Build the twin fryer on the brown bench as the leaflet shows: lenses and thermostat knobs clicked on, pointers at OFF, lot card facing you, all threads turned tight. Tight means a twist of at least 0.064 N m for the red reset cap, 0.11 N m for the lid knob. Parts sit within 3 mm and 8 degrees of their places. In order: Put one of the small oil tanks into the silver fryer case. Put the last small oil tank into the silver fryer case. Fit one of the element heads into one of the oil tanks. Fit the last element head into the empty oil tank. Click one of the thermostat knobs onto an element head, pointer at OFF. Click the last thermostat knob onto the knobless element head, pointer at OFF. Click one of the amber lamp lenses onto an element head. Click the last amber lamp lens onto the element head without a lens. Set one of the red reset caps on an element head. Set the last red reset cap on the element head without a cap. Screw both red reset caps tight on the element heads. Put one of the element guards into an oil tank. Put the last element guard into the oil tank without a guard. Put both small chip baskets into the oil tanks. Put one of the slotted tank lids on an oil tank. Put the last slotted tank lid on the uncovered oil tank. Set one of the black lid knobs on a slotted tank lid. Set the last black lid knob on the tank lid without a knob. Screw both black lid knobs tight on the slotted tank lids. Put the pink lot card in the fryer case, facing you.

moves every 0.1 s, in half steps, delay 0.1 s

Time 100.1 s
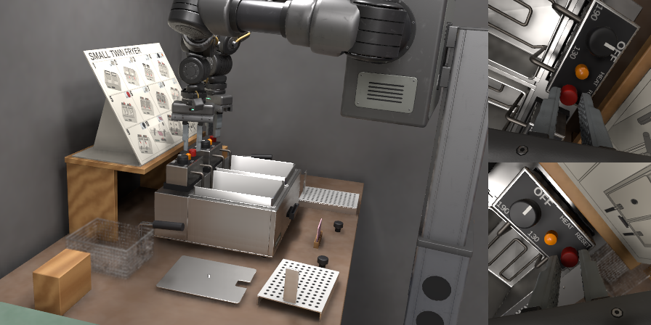C517 R480595629500600500415500553023e528493652 L468596587500600500402500479023e472503531

R500514500498416499500e499512502 L500512500500414500500
R502516501500448500500e499514502 L500514500500448500500
R500510500e499510502 L500508500500476500500
R500502500500494500500
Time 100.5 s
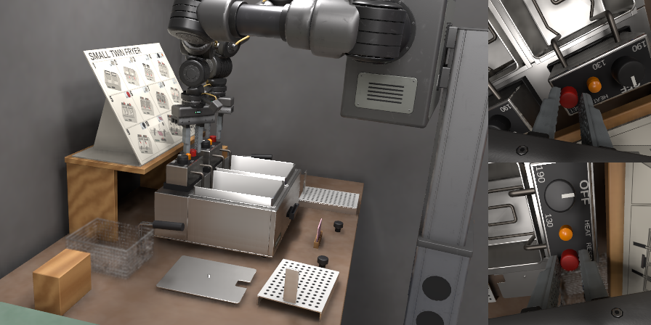C517 R480598629500600500401500515023e527495653 L468598587500600500419500441023e472506531

hold
L501500498500500500500
R500500500500500500494 L500500500500500500494
hold
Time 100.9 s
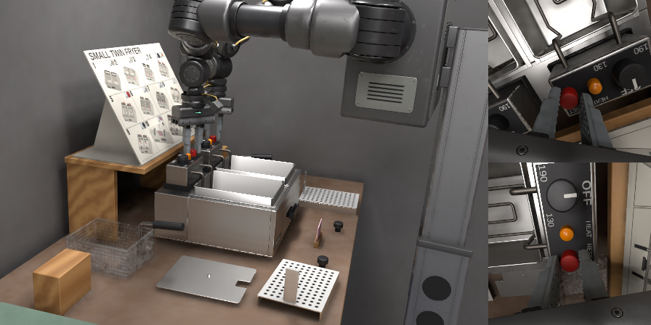C517 R480598629500600500401500514023e527495653 L468598587500600500420500440023e472507531

hold
hold
R500500500500506500494 L499500498500506500495
R500500500500534500500 L499500498500532500500
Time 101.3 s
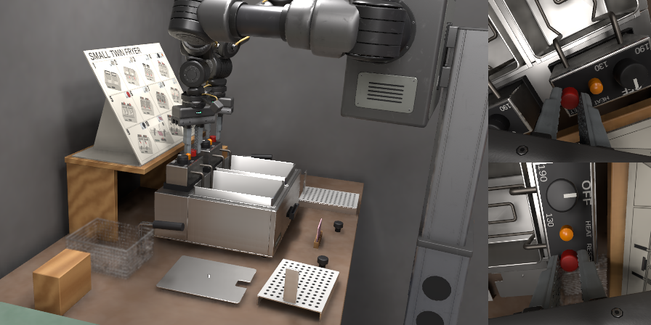C517 R480598629500600500401500514020e527495653 L468598587500600500420500441020e472507531

R500500500500568500500 L499500498500564500500e503476505
R500500500500602500500 L499500498500594500500
R500500500500620500500 L499500498500612500500
R501500498500628500500 L499500498499622502500
